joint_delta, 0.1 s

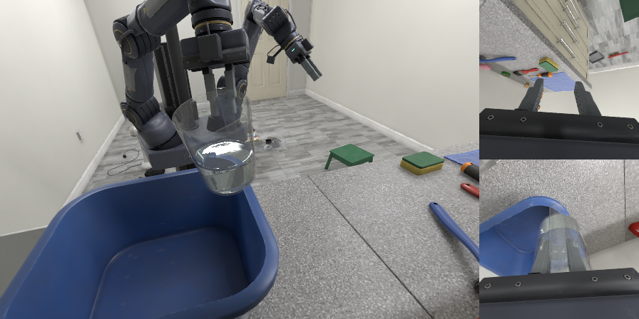R joints -24 49 -6 31 -26 93 53, 644 -123 291, 28 -11 -95, 61 79 8, 22. L joints -61 -13 -44 114 -66 60 71, 443 327 254, 59 32 -74, -55 83 -8, 48. Torso joints 490. Camera 1020 -298 423, -76 41 -51, 51 86 -7

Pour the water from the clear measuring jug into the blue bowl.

R551479508520543507539478 L500500501501499500501500
